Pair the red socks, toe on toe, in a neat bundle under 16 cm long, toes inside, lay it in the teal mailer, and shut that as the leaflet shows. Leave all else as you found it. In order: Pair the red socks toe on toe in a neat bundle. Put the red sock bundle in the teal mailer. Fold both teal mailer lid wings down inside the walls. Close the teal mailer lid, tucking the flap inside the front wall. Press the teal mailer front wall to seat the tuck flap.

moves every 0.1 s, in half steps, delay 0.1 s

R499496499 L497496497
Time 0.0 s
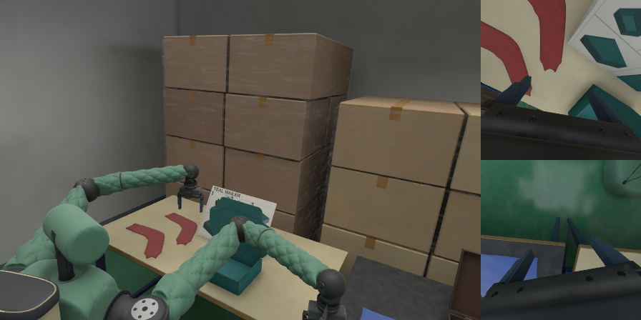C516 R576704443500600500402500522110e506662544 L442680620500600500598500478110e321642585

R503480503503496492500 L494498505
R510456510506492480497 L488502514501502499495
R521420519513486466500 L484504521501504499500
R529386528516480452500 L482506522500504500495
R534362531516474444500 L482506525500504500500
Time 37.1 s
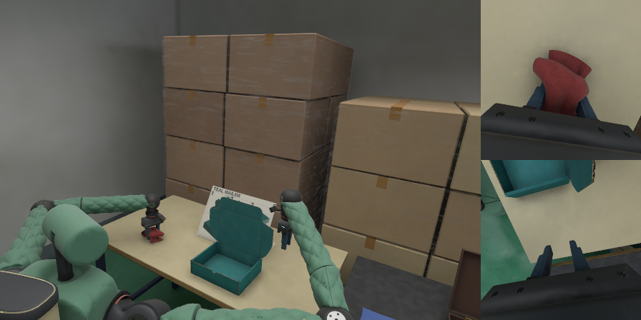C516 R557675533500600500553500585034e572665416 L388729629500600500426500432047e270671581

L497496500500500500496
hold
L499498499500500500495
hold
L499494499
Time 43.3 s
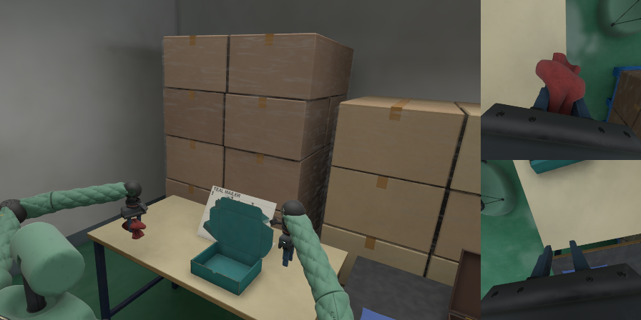C516 R554675503500600500553500585034e569665387 L377695587499600500426500432033e259655546

B492499500
B493499500
B495499500
B496499500
hold
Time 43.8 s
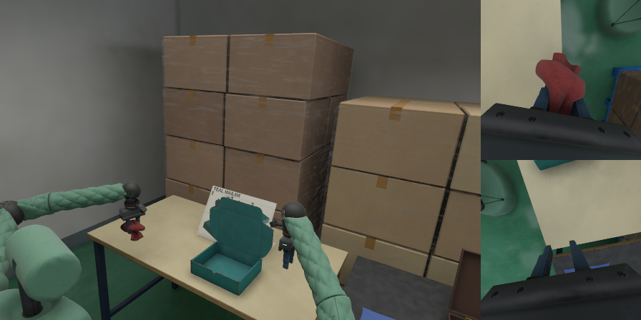C516 R554675500500600500553500585034e569665384 L377694584499600500426500432033e259655542

hold
B499500500
B496500500
B494499501
R497494494 B492499501
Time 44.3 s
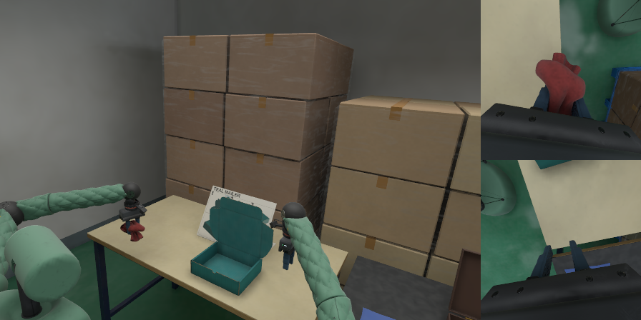C516 R554675499500600499553501585034e569665382 L377695583499600500426499432033e259655541

B491499500
B491499499
B493499500
B495499500
hold
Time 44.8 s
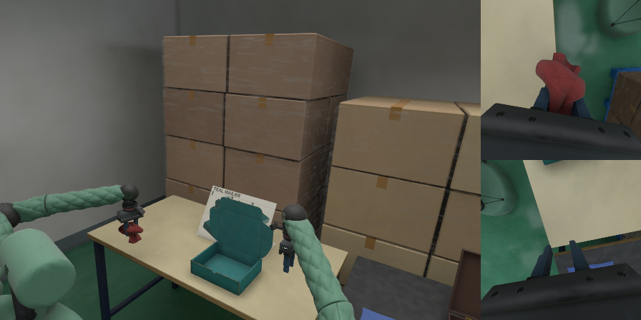C516 R554675495500600500552500585034e569665378 L376694578499600500426500432033e258655537

hold
hold
hold
hold
L524498494500498500500
L556500489500496500500
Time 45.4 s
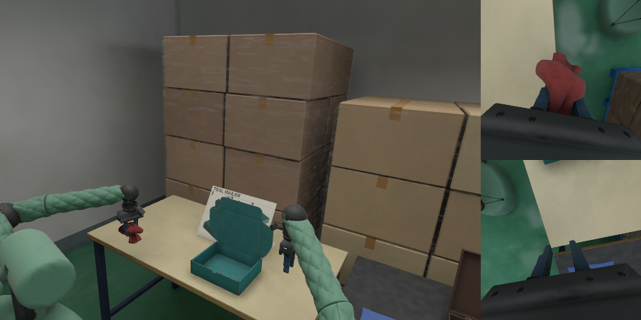C516 R554675494500600500553500585034e569665377 L377695578499600500426499432033e258655536

L591504483500494500500e587494534
L613504480500492500500e602492536
L625504476501492499500e620496538
L630504475501492499500e625496534
L630504475501492499500e628496529
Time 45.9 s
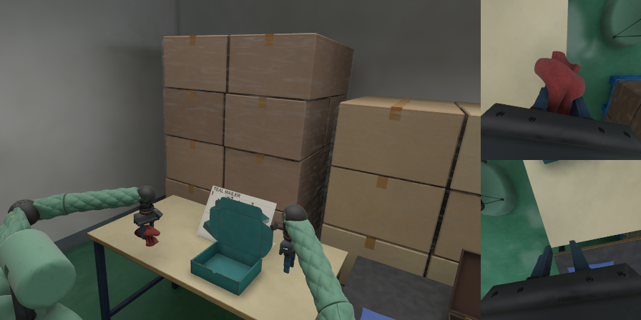C516 R554675494500600500553501585034e569665378 L400696574499600500430499428033e278653543

L625504476500490500500e627498522
L625506476500490500500e630500516
L630504478500492497500e634504512
L630504478500492497500e633502505
L628504476501492499500
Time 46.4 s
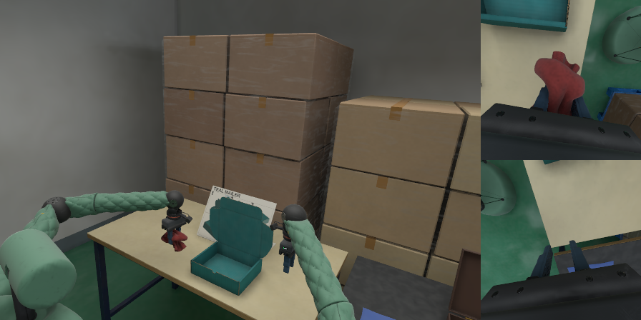C516 R554675494500600500552500585034e569665378 L434698569499600500436499423033e309651548

L628504476501492499500
L628504476501490499500e639510485
L627506478501490499500e641508478
L625504476501492499500e640510471
L620502476501492499500e637514465
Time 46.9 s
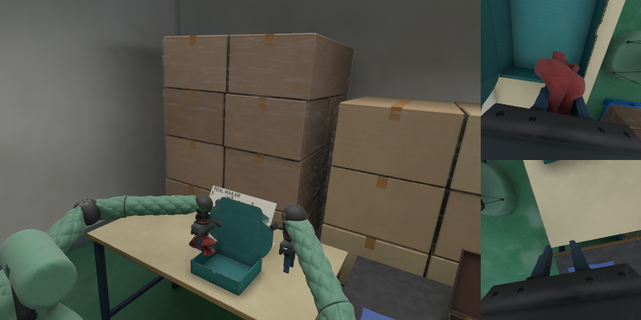C516 R554675494500600500553500585034e569665378 L465700564499600500442499419033e343651546

L614502479501492499500e632516460
L585500486501494499500e603516464
L556500489e575514472
L524496497500498497500
hold
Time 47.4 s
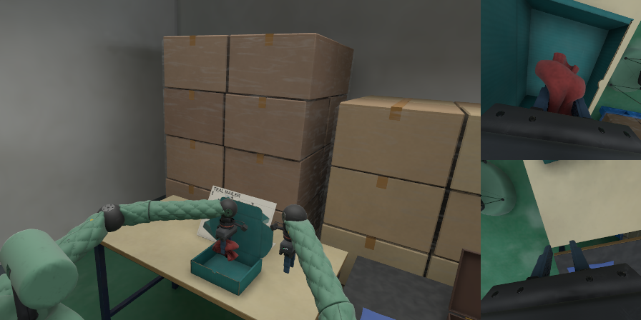C516 R554675494500600500552500585034e569665378 L493701559499600500447499415033e368652538

hold
L497498497
hold
hold
hold
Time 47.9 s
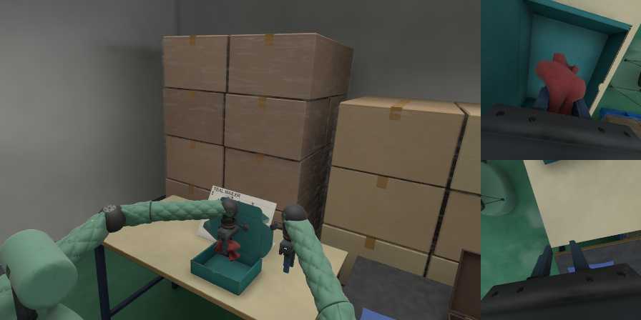C516 R554675494500600500553500585034e569665378 L495701559500600499447500415033e369652538

L496522498
L497552497
L499578499
L499586499e515548502
L496578498e513546502
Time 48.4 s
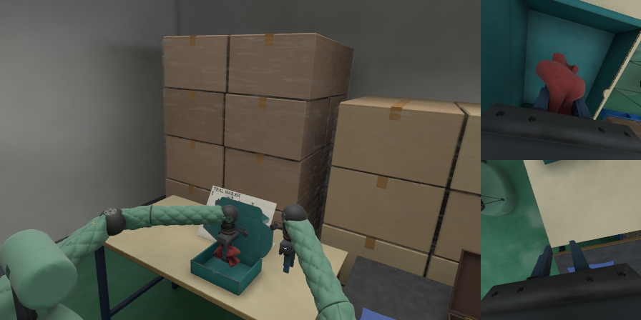C516 R554675494500600500553500585034e569665378 L495711559500600499447500415033e369658539

L496560498e514542501
L496546498e516540499
L499534499501500499540e519528496
L499520499500500500540e517524495
L499504499500500500540
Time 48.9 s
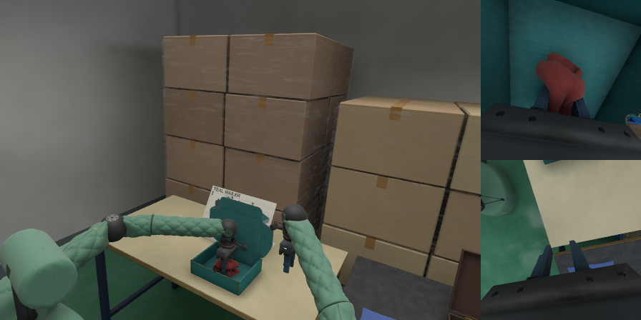C516 R554675494500600500553500585034e569665378 L495727559500600500447500415033e369665540

L496498498500500500540
L496496498501500499540
L497496500500500500524
L499494499500500500500
hold
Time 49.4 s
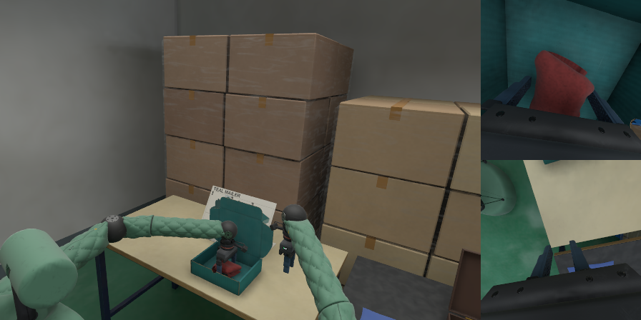C516 R554675494500600500553500585034e569665378 L495728559500600500447500415110e369666541

hold
hold
hold
R497498514503500503500 L499470499
R498500530504500507500 L499440499
R498502545505500509500 L497406500e517460486
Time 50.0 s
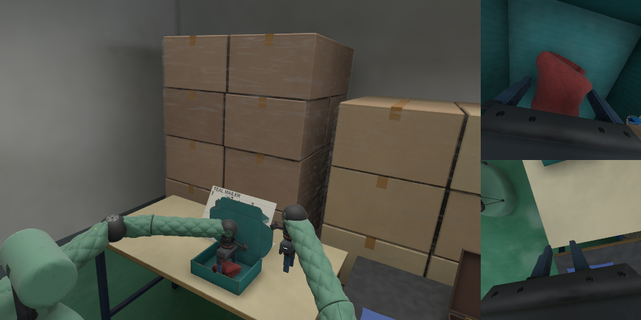C516 R554675496498600501552500585034e569664378 L495725559500600500447500415110e369665540

R498502554507500510500 L493392501500500500495e513452485
R496502566509500513500 L480384508499500496500e499454493
R497502573511500515500 L460396521496500493487e477468505
R497504579511500515500 L429426544492500488500e438492522
R497504582512500516500 L404450562491500484487e408512533
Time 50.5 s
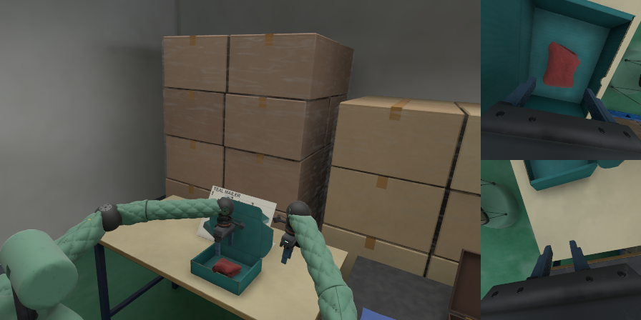C516 R554677513487599507552501585034e568658387 L489699562503600498447500415092e364653540

R497506585512500516500 L388468571488500481500e392526537
R498504583514500517500 L387468572487500480487e393530531
R498504583514500517500 L387470572487500480500e396534526
R501504581512502516500 L394470574487500480483e409536519
R500504576511502515500 L420462588485500478500
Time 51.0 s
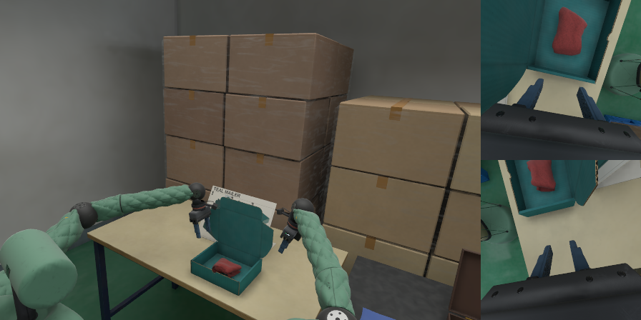C516 R554679532474595516552500585034e567651399 L465692579519598489447500415066e334656548

R498502568511500515500 L460460600485500478489
R499504558509500513500 L509462604485500478500
R501502548508500509500 L548466592488500481496e611508487
R500500535507500507500e490490542 L553474563493500487500
R496496525505500506500 L535478538497500491500
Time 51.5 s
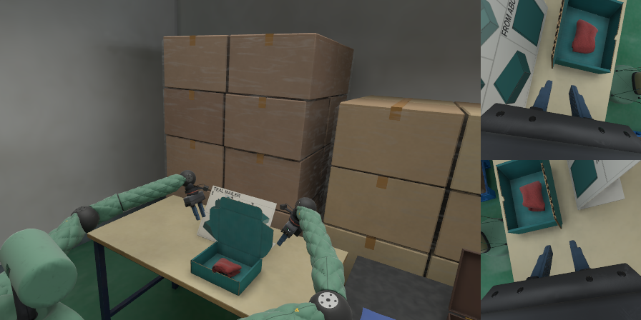C516 R554681551462590523553500585034e565649411 L460682606538589476447499415034e334661549

R494492511 L512488516
hold
L499496499
hold
hold
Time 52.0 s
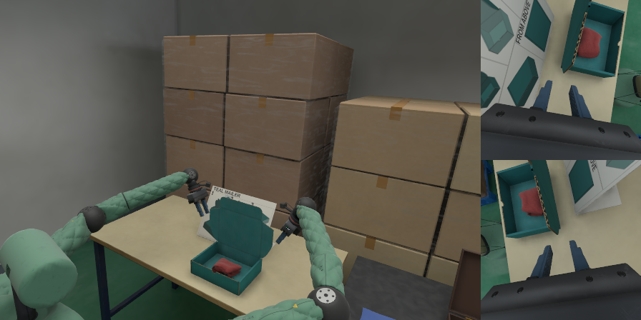C516 R554680554460588525552500585034e564647414 L463680610540588475447500415034e342660548

hold
hold
R497494497 L497496497
hold
R499496499
hold
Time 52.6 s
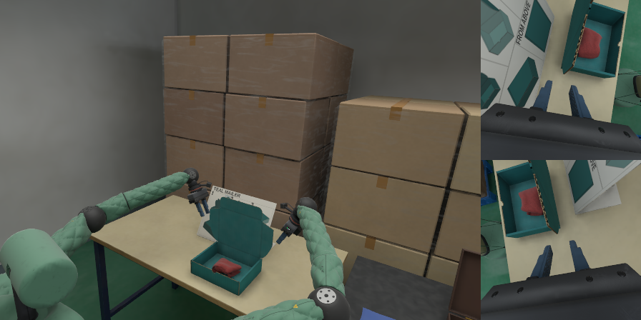C516 R554680553460588525553500585034e564647414 L463680609540588475447500415034e342660548

hold
R481506504 L510506488
R464514509500500500497 L524516475500500500497
R456522514 L532524467
R458524514 L529524470500500500497
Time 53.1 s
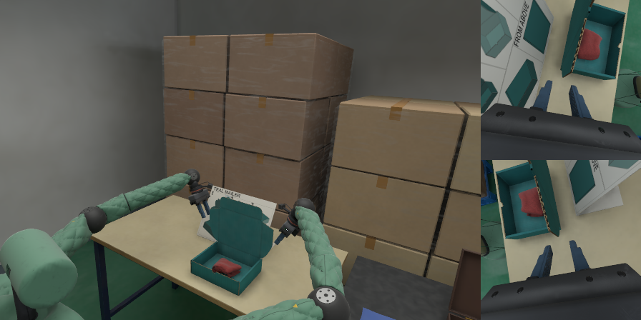C516 R551682555460588525552500585034e564648414 L466682607540588475447500415031e343661548

R466522513500500500496 L524522475
R476516509 L518518484
R484508504 L510508490
hold
L497496497
